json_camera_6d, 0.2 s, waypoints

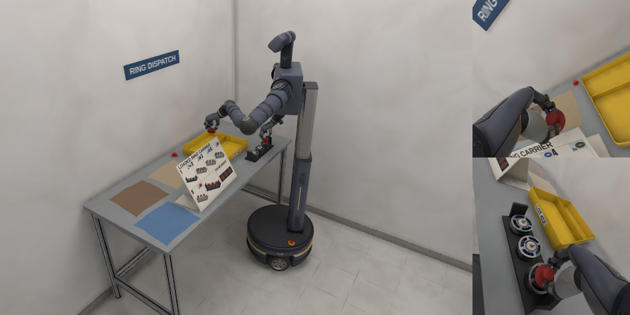R 224 -143 2512, 0 86 51, -99 7 -10, 18, tips 14 30 125, 24 65 126, 7 61 125, -11 43 56, -22 42 51. L -154 -180 2094, -13 82 55, 93 30 -23, 20, tips 16 -28 124, 24 -61 126, 6 -65 125, -10 -43 56, -22 -42 51. Base. Camera 1246, 0 -86 -51
{"right": {"position": [0.224, -0.143, 2.512], "rotation": [0.120, 0.508, -0.853, -0.993, 0.065, -0.101], "gripper": 0.018, "thumb": [0.014, 0.030, 0.125], "index": [0.024, 0.065, 0.126], "middle": [0.007, 0.061, 0.125], "ring": [-0.011, 0.043, 0.056], "little": [-0.022, 0.042, 0.051]}, "left": {"position": [-0.154, -0.180, 2.094], "rotation": [0.356, -0.480, 0.802, 0.925, 0.299, -0.232], "gripper": 0.020, "thumb": [0.016, -0.028, 0.124], "index": [0.024, -0.061, 0.126], "middle": [0.006, -0.065, 0.125], "ring": [-0.010, -0.043, 0.056], "little": [-0.022, -0.042, 0.051]}, "base": [0.000, 0.000, 0.000]}

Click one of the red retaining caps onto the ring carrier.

{"right": {"position": [0.223, -0.136, 2.518], "rotation": [0.120, 0.514, -0.849, -0.993, 0.060, -0.104], "gripper": 0.003, "thumb": [0.018, 0.046, 0.120], "index": [0.022, 0.053, 0.123], "middle": [0.007, 0.057, 0.124], "ring": [-0.010, 0.042, 0.056], "little": [-0.021, 0.041, 0.052]}, "left": {"position": [-0.155, -0.179, 2.094], "rotation": [0.356, -0.480, 0.801, 0.925, 0.301, -0.231], "gripper": 0.005, "thumb": [0.016, -0.041, 0.121], "index": [0.023, -0.056, 0.124], "middle": [0.005, -0.059, 0.124], "ring": [-0.011, -0.043, 0.056], "little": [-0.022, -0.042, 0.051]}, "base": [0.000, 0.000, 0.000]}
